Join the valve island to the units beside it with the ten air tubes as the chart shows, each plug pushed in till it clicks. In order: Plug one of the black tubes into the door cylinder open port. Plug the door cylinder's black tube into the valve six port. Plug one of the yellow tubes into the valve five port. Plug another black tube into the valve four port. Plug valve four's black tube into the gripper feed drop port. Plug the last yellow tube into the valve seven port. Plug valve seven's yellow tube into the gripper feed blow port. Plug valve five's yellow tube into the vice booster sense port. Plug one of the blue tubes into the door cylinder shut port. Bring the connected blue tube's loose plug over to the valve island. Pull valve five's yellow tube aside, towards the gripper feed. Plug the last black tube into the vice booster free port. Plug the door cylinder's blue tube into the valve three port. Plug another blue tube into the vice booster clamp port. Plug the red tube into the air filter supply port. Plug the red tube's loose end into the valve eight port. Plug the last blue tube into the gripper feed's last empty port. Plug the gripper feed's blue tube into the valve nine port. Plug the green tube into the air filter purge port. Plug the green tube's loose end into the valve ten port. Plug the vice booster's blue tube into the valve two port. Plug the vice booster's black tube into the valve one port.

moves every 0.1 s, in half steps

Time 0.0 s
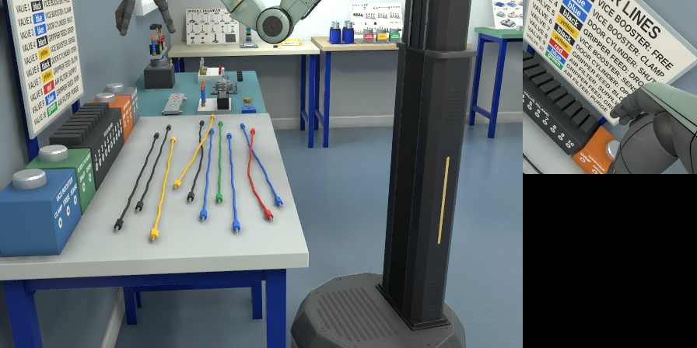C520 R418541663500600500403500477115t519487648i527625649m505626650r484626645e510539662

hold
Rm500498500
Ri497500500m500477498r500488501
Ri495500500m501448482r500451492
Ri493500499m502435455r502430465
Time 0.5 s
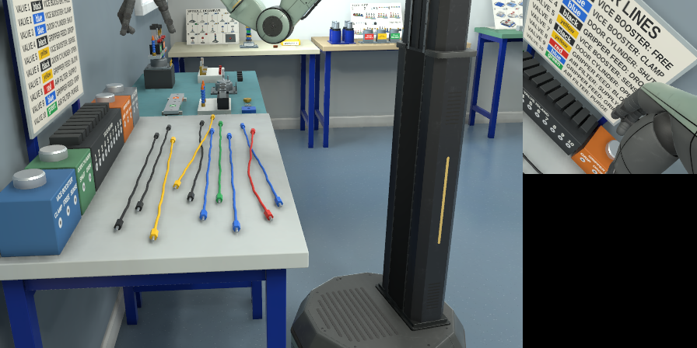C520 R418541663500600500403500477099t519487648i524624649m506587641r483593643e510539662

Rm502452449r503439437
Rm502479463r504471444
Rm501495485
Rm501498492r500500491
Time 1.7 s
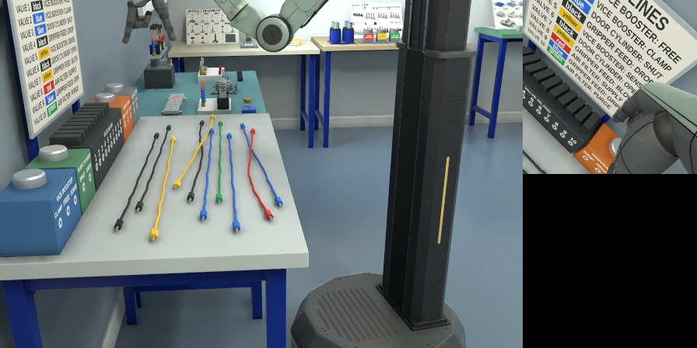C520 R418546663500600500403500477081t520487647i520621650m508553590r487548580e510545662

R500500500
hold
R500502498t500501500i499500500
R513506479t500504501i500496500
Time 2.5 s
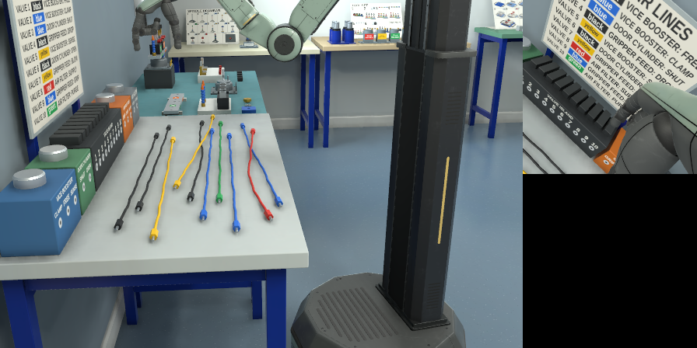C520 R427551647500600497403499477062t520499649i520609650m508553590r487548580e517551655

R551524416493500496500t500511500i500489497
R551524416493498496500t500510500i500489491
R552524414492498498500t500509496i501490486
R552524414492500498500t500510489i502491484
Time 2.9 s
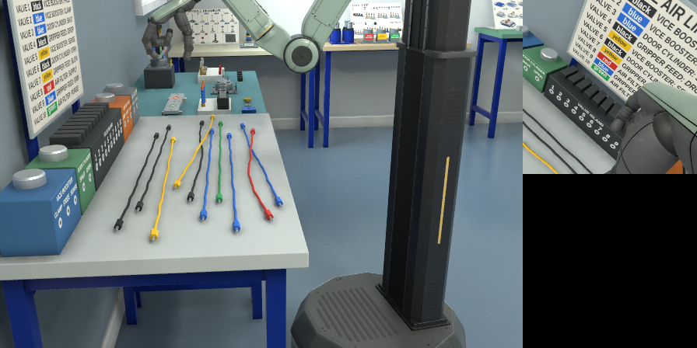C520 R439556627501600492403499477041t520513647i520593639m508553590r487548580e527558647

R552522414493500496500t501510484i502491489
R552522414493500496500t502508483i502491494
R552524414492500498500t502508489i502490498
R552524414492498498500t501509495i501495500
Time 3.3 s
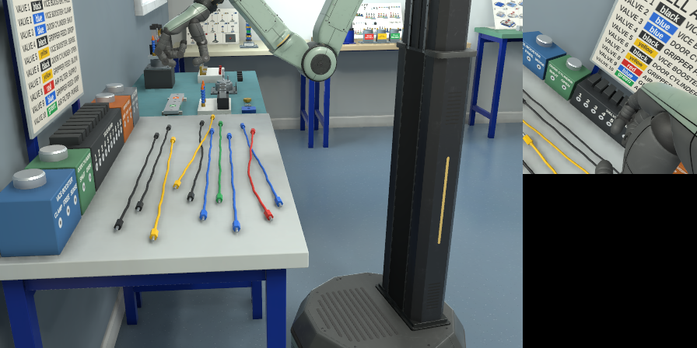C520 R450561608503599487403500477024t522524629i523582630m508553590r487548580e538563641

R552524414492498498500t500510499i500495500
R551522416492500498500i500497500
R549524415492500498500t500502500i500497500
R552524414493500496500t500501500
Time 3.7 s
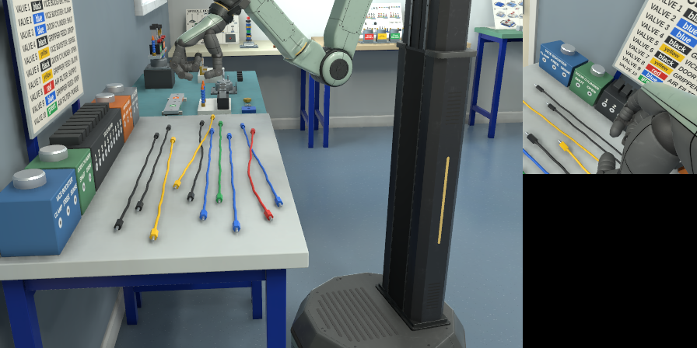C520 R462566589504598482403500477014t522532629i523578630m508553590r487548580e547566637

R552522414492498498500t500501500
R551522416492498498500t500502500
R551522416492500498500t501502499i501496499m500500499r500500499
R548522419492500498500t500501500i500499500m500500499
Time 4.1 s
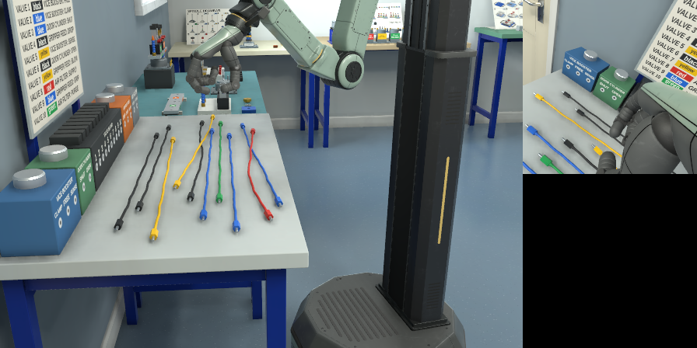C520 R472571572506597478403500476012t522534629i523577630m508552590r487548580e555567634

R542520428494500499500t500501500i500499500
R535518440496500499500i500502500m500500501
R530514454t500501500i500501500
R517506471
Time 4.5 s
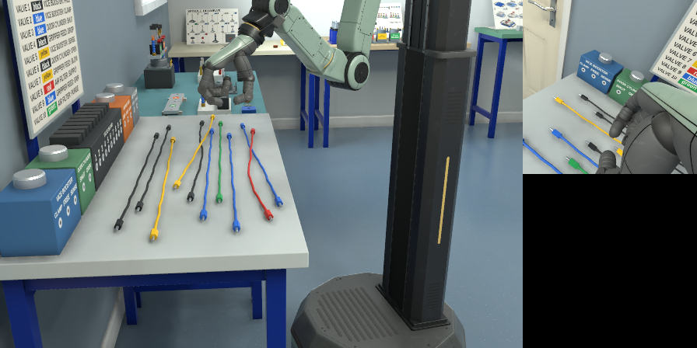C520 R481575558506597475403500476011t522535629i524577630m508552590r487548579e558568632

R506502491
R500500500
hold
hold
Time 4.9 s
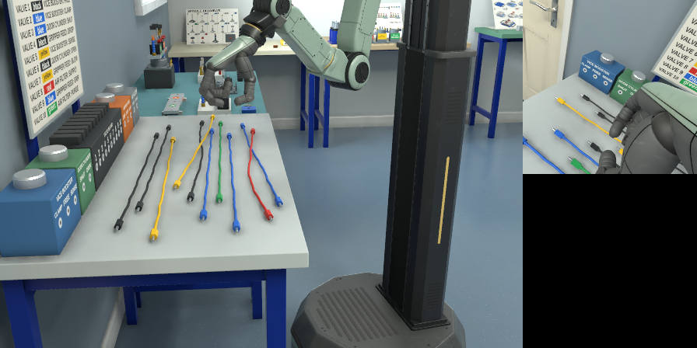C520 R481575557506597475403500476011t522535629i524577630m508552590r487548579e558568631

B500500502
B501500507
B503500514
B504500520
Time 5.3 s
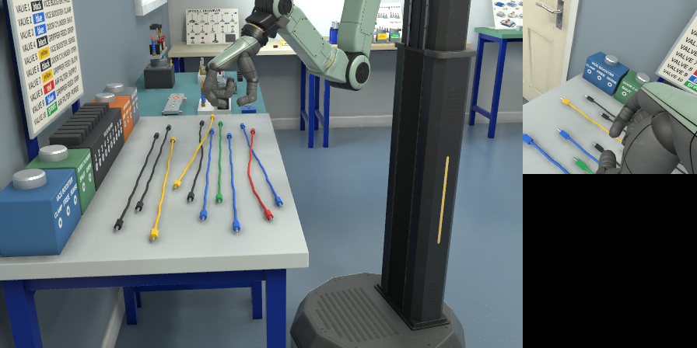C520 R483575554507597475404500474011t522535629i524577630m508552590r487548579e558568631

B505500525
R501500498 B506500531
B507500536
B507500541
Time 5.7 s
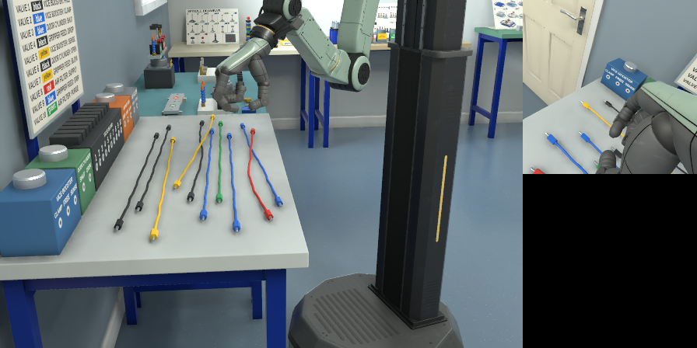C520 R491575542509597476407500464011t522535629i524577630m508552590r487548579e558568626

B508500546
B509500551
R501500498 B510501554
B511501558
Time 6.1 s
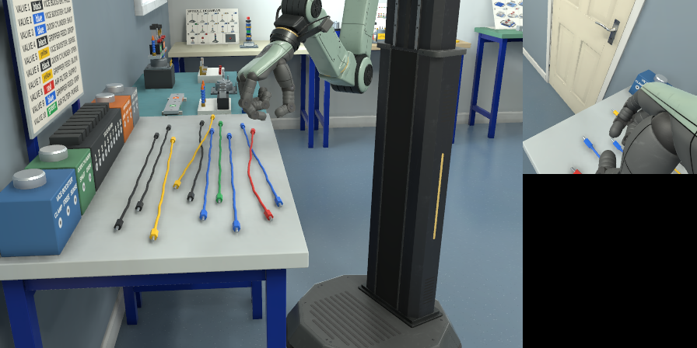C520 R506575525513597478413500450011t522535629i524577630m508552590r487548579e559568620

B512501561
B512501563
R502500501 B512501565
R502500501 B512501567
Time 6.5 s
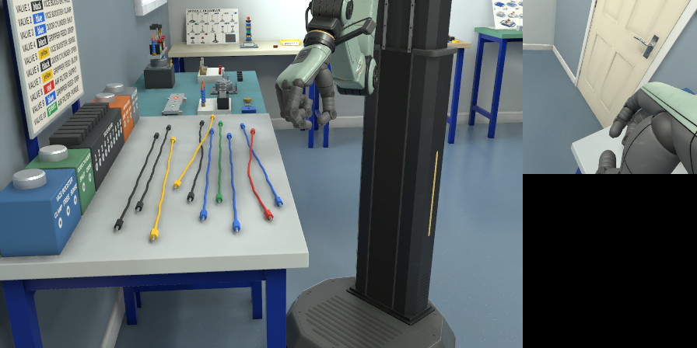C520 R528575509517597481425500434011t522535629i524577630m508552590r487548579e561568611

B513501569
B513501569
B513501569
B513501568
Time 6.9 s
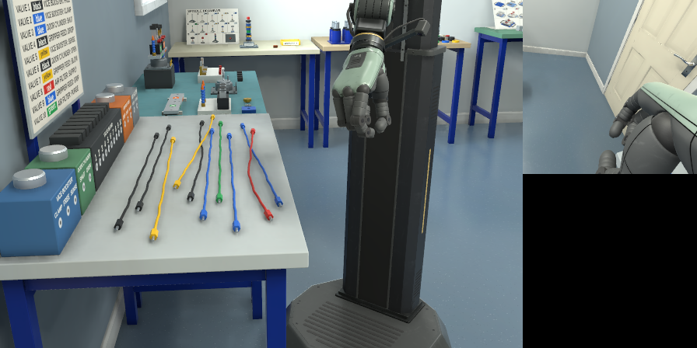C520 R551575497520597484438500421011t522535629i524577630m508552590r487548579e565568603

B512501567
B512501566
B512501564
B512501561
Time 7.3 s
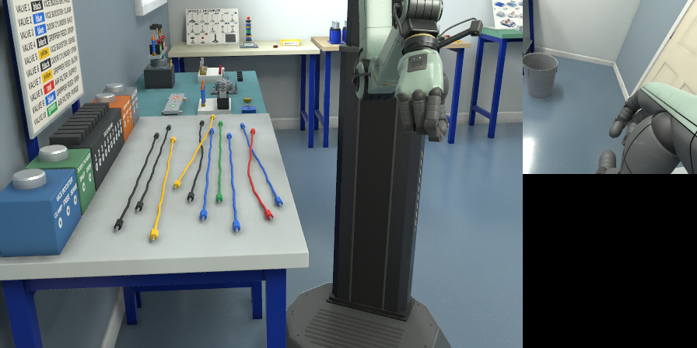C520 R582575488523597489458500409011t522535629i524577630m508552590r487548579e571568596

B511501558
B510501555
B509501551
B508501547
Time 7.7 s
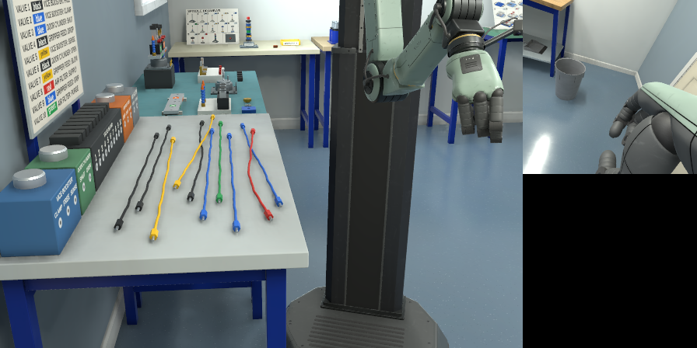C520 R602575487524597493472500404011t522535629i524577630m508552590r487548579e577568591

B508501542
R498500501 B507501537
B506501532
B505501527
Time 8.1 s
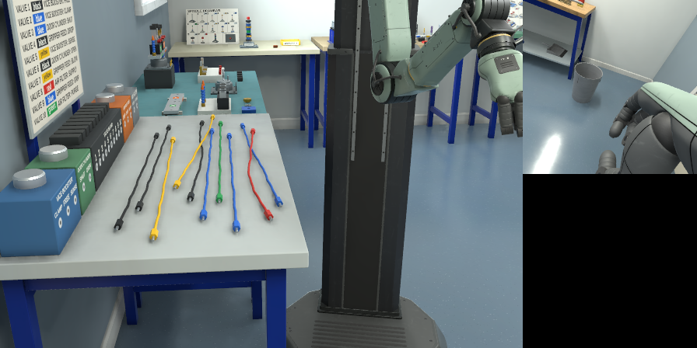C520 R620575488525597496484500401011t522535629i524577630m508552590r487548579e581568588

B504501521
B502501515
R498500498 B501501509
hold
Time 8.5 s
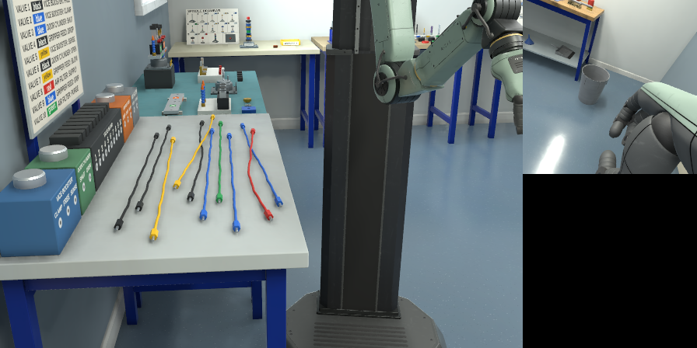C520 R625575489525597497488500401011t522535629i524577630m508552590r487548579e583568588

R498498500 B501500498
B501500492
B502500486
B503500481
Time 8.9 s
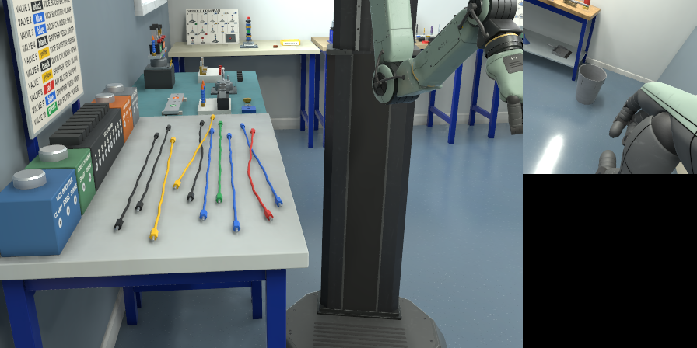C520 R621574487525597496485500401011t522535629i524577630m508552590r487548579e582568587

B504500476
R498500498 B504500470
B505500465
R498500500 B506500461
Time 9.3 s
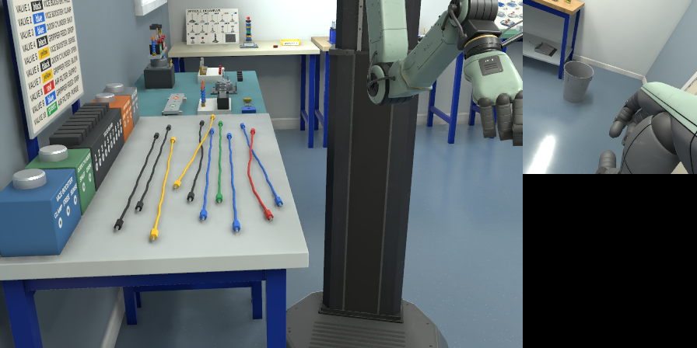C520 R607574481525597494476500403011t522535629i524577630m508552590r487548579e578568585

B507500457
B508500453
B508500449
B508500445
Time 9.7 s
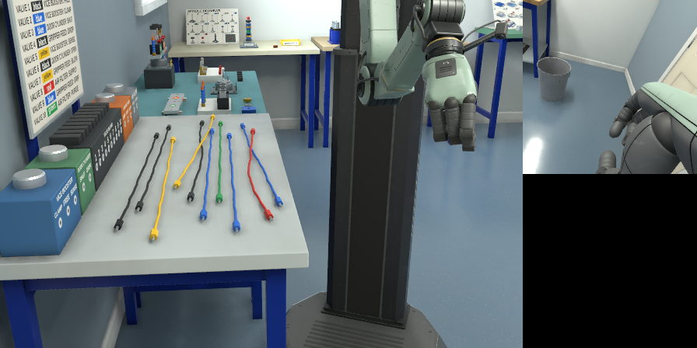C520 R584575475524597490462500407011t522535629i524577630m508552590r487548579e571568582

B509500442
R498500501 B510500439
B510500436
B511500433
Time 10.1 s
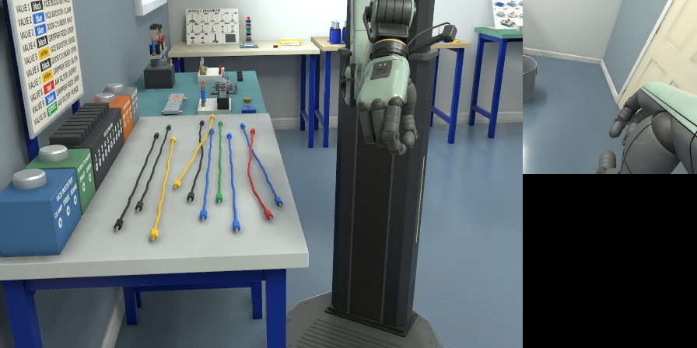C520 R558575472522597487448500415011t522535629i524577630m508552590r487548579e561568580

B511500430
B511500429
B511500428
B512500427
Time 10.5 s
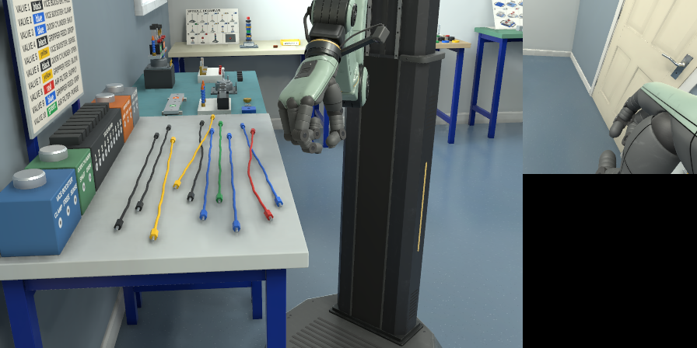C520 R521575475518597482429500429011t522535629i524577630m508552590r487548579e550568579

B512500427
B511500427
B511500427
B511500428
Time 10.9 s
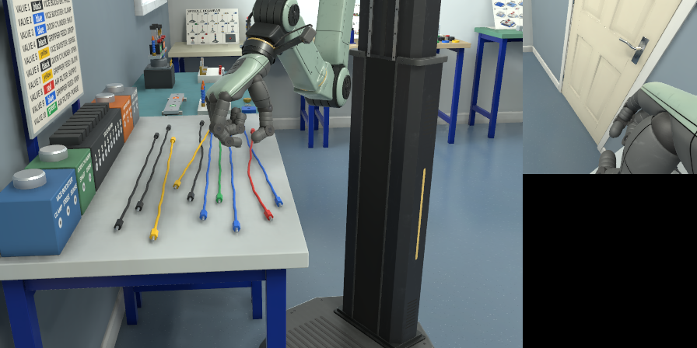C520 R488575486514597479416500446011t522535629i524577630m508552590r487548579e538568581

B511500429
B511500431
B511500433
B510500436
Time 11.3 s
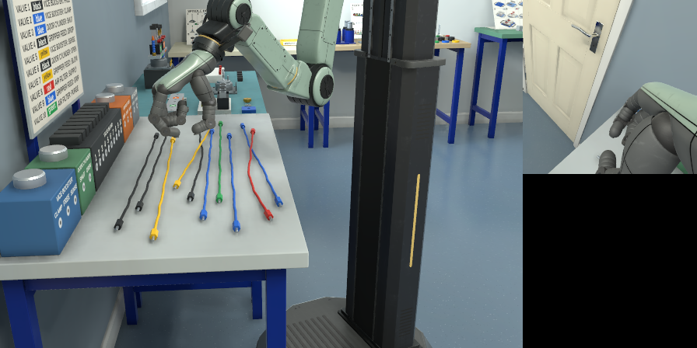C520 R460575502510597476407500463011t522535629i524577630m508552590r487548579e528568585

B510500439
B509500443
B508500446
B508500451
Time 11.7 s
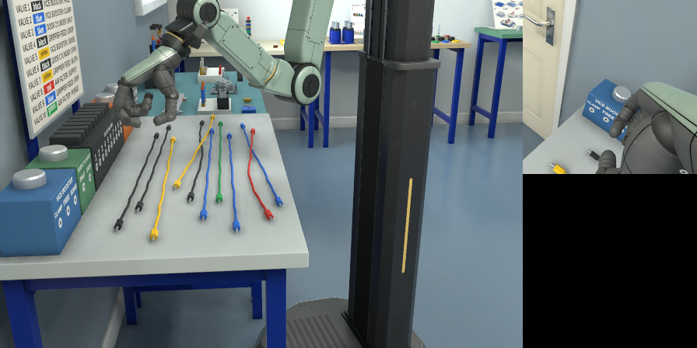C520 R440575519506597475402500479011t522535629i524577630m508552590r487548579e521568590

B508500455
B507500459
R500500498 B506500464
B505500470
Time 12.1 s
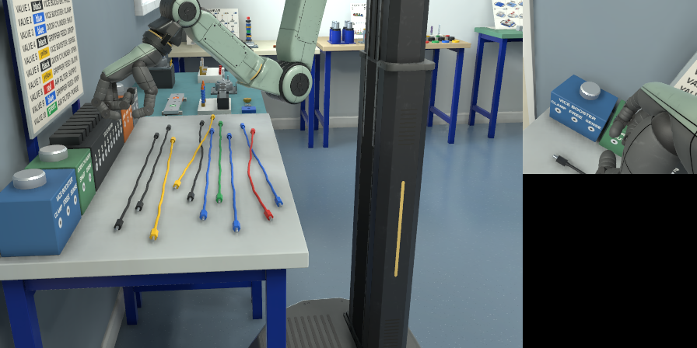C520 R427575533503597474400500491011t522535629i524577630m508552590r487548579e515568595

B504500476
B503500481
B502500486
R502500498 B502500492
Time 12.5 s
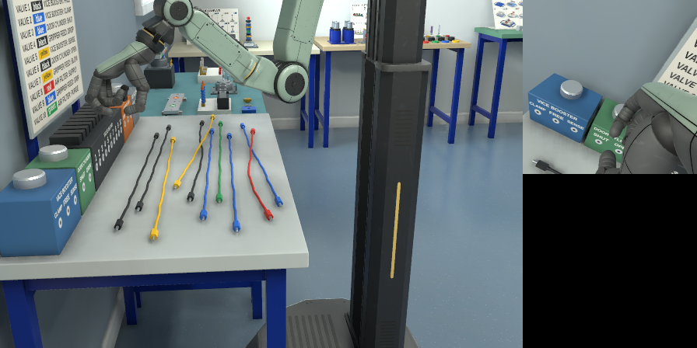C520 R422575540501597474400500496011t522535629i524577630m508552590r487548579e513568597

hold
hold
hold
B500500500 E500499
E500494
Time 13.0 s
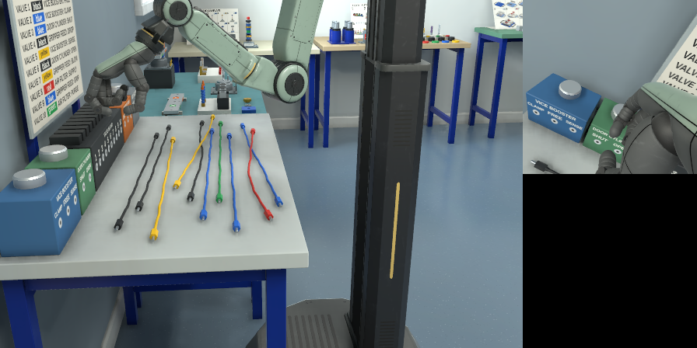C520 R422575540501597474400500496011t522535629i524577630m508552590r487548579e513568597

E500487
E500486
hold
hold
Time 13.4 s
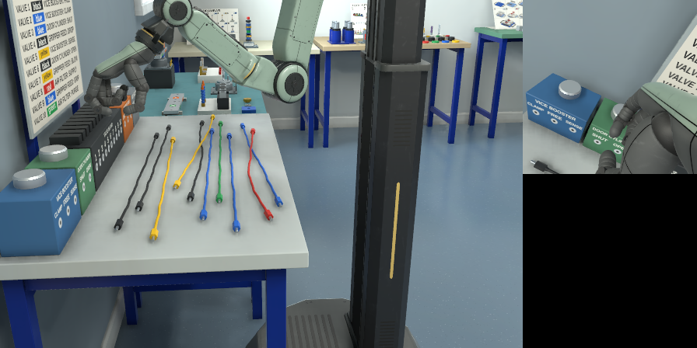C520 R422575540501597474400500496011t522535629i524577630m508552590r487548579e513568597

hold
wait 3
R500504498
R501528484500496500500
R499556470500492500500
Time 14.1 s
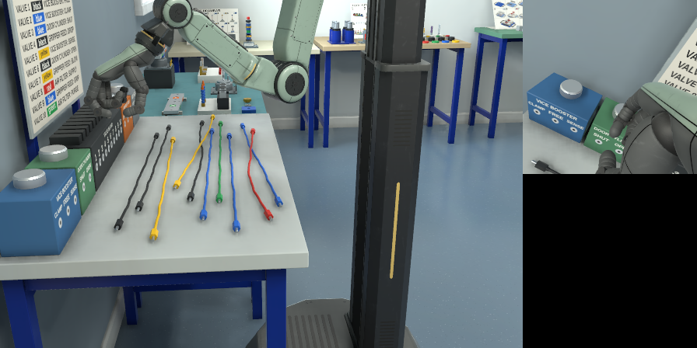C520 R422576539501597474400500496011t522535629i524577630m508552590r487548579e514568597

R499578458500490500500
R500588452500488500500
R500594448498486502500
R500594450498486502500
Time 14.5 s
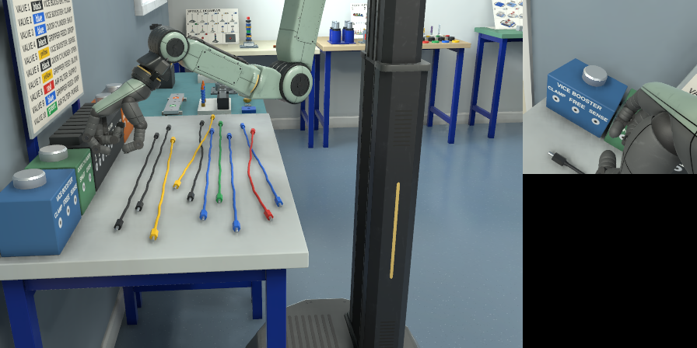C520 R422596529504597475401501486011t522535629i524577630m508552590r487548579e516568598

R500588454498486502500
R499578458498488502500
R499564466
R501550474498496500500
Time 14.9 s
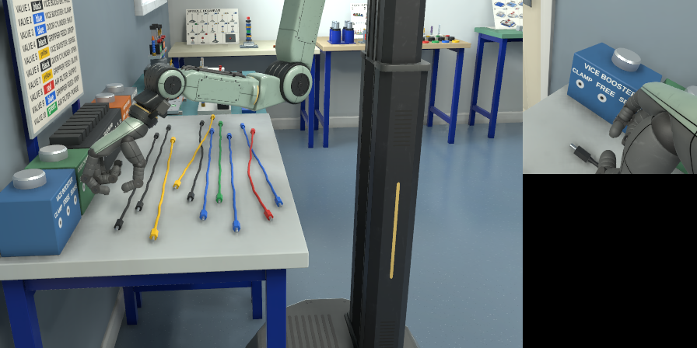C520 R422613520506597475402501478011t522535629i524577630m508552590r487548579e515568596

R500526486
R500508496500500502500
hold
hold
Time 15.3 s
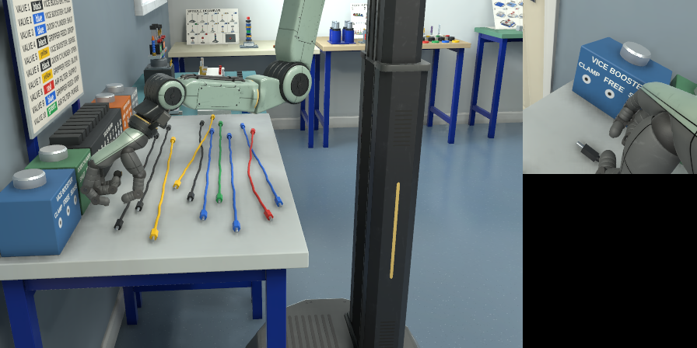C520 R422617518506597475403500477011t522535629i524577630m508552590r487548579e515568596

R502518490
R505538480498502500500
R505544480
R504538488
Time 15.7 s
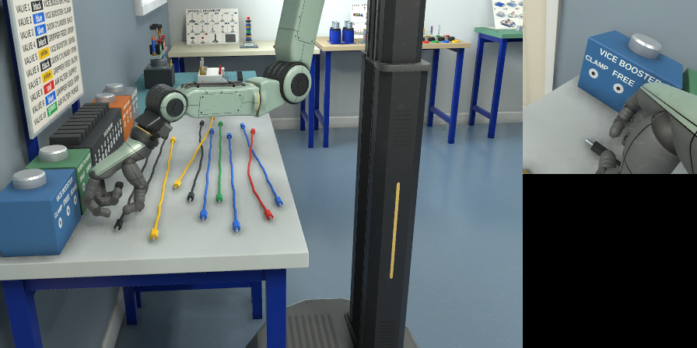C520 R423623515506597474402500478011t522535629i524577630m508552590r487548579e515568594

R504530494
R502520498
R500510500
hold
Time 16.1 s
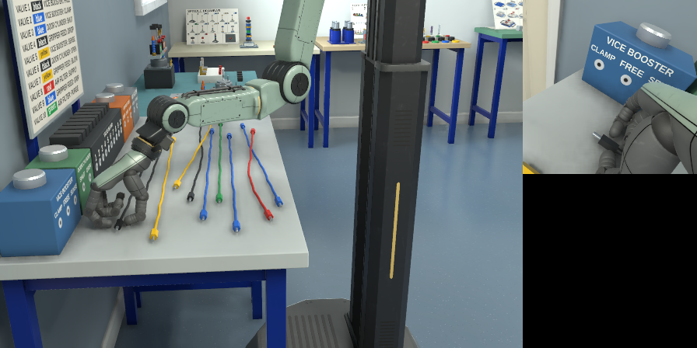C520 R423628514506596474402500478010t522535629i524577630m508552590r487548579e515568594

hold
Rt500501500i500499500
Rt500505500i500495500
hold
Ri501495500
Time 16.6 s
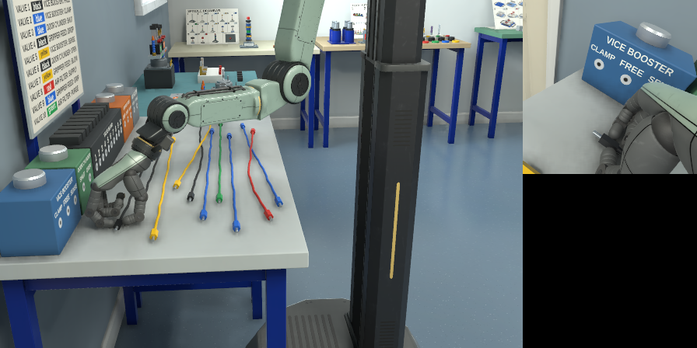C520 R423628514506596474402500478005t523539628i524574630m508552590r487548579e515568594

Ri501495500
Rt500497500i500499500
Rt500499499i500499499m500500498r500500499
Rt500502498i500497498m500499496r500500497
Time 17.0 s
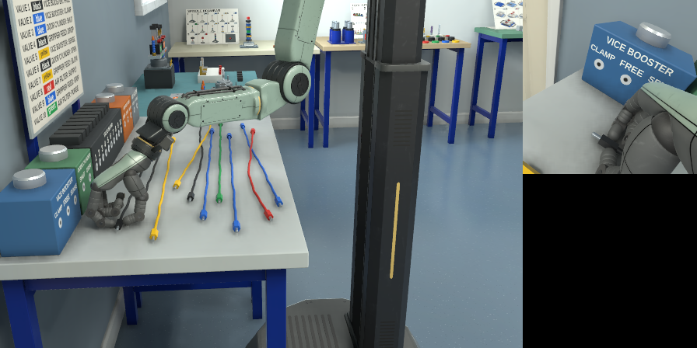C520 R423628514506596474402500478005t522538628i524571630m508552589r487548579e515568594

R500498500i501496497r500500496
R500484500t500503499m500500496
R500466500t500504499i500496499m500500496r500500497
R500452500t500503500i500498501m500500496r500500497
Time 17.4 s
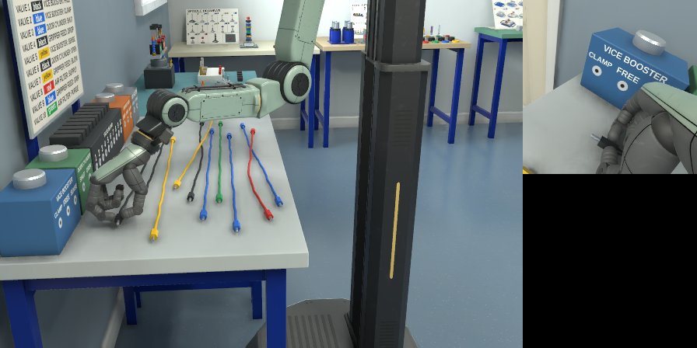C520 R423623514506596474402500478001t522540627i525569629m508552584r487549574e515568594

R500448500m500500496r500500497
R500466500m500500496r500501497
Ri500497499r500501497
Ri500498499m500501497
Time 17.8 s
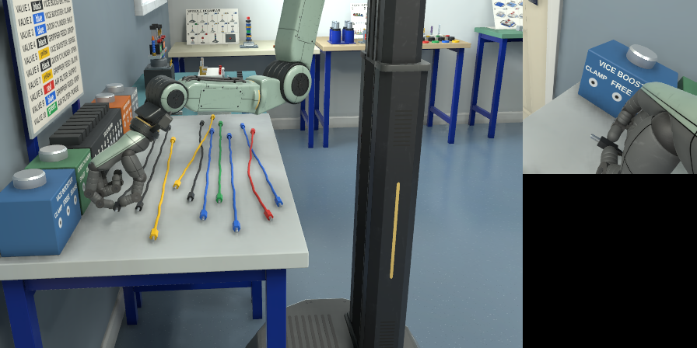C520 R423617514506596474402500478001t522541628i524569630m508552579r487549571e515568594

R500500500t500501499i500499499m500501499r499501499
R500496502t500502499i500498499m500501501r500501501
R500484508500508500500t501505498i501495498
R500474514500516498500t501508497i501493497m500501500r500501499
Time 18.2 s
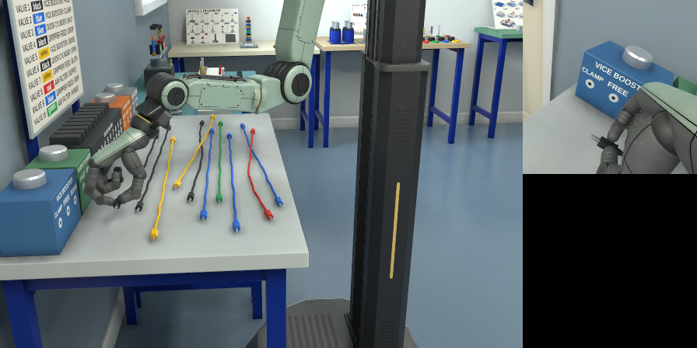C520 R423615515505596474402500482001t522541628i524568630m508553580r487550571e515568594

R499470516502524498500i501493496m500501498
R499472518502532500500t502509496i502492495r500501498
R501476520502536500500t501511496i502489495
R501478522502536498500t501512495
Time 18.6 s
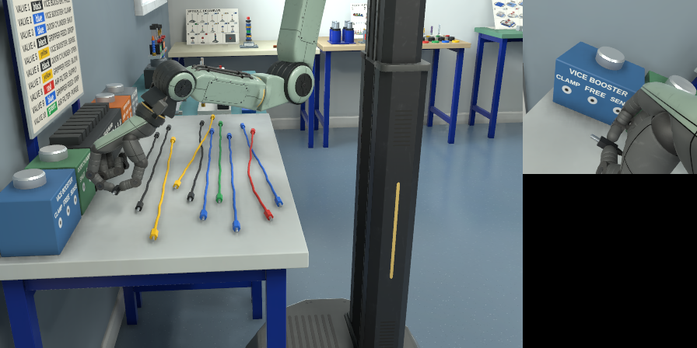C520 R423609519499597474400501506001t522541628i525568631m508554577r487552569e517568594

R501480524502536498500i502488494r500499500
R501484526502536498500t502513494m500499501r500499501
R501488528502536498500t502513493i503487492
R501490528502536498500t502514493
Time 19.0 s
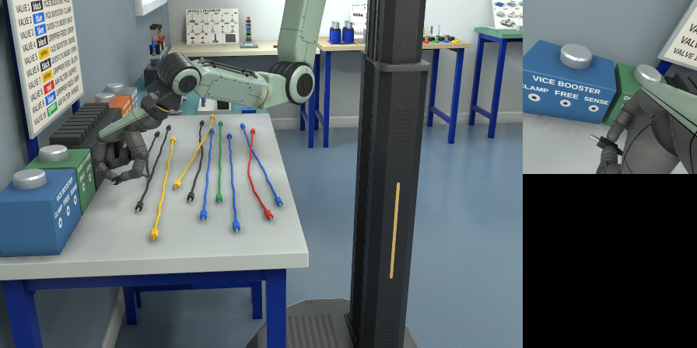C520 R423606525494597476406502533000t523542629i526568631m508553578r487551570e517568593

R503492528502536498500i503486492
R503494528502536498500
R503496530502536496500t502515492i499485491
R503498530502536496500t503516491
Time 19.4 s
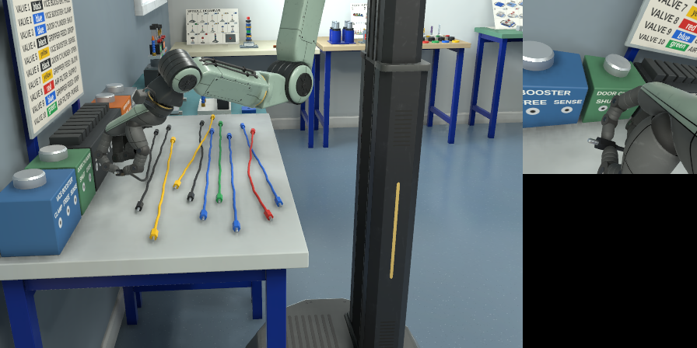C520 R423605532489597479418503558000t521542629i530567631m508553578r487551570e516567591

R501498530502536498500t505517490i495486491
R501500530500534498500
R503502530500534496500i502483488m500501499r500501499
R503502530502536496500i503484489
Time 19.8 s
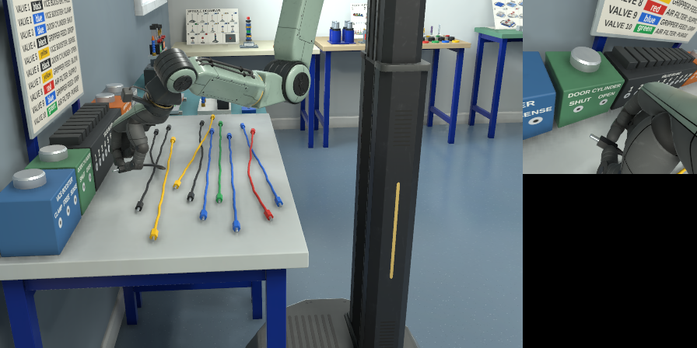C520 R424605539485597482437505577000t522542629i524568632m508554578r487551569e514567589

R501502528502536498500t504519490i504483488m500501498r500501498
R499506528500536498500t504519489i504482487
R497508530500536498500t504518490i503483488
R495510528500536498500t504514493i503487491m500500498r500500499
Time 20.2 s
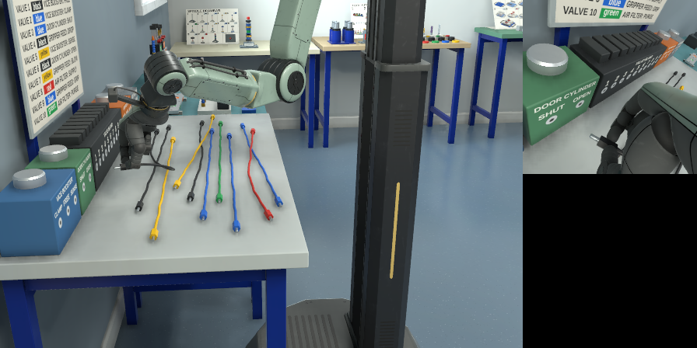C520 R423606546482597486460505592000t522542628i524568632m508554576r487552568e511565587

R493512524500536498500t503509496i502491494r500501498
R493516522500534496500r500500499
R491518520500532498500
R491520516500528498500t503511495i502489493m500500501
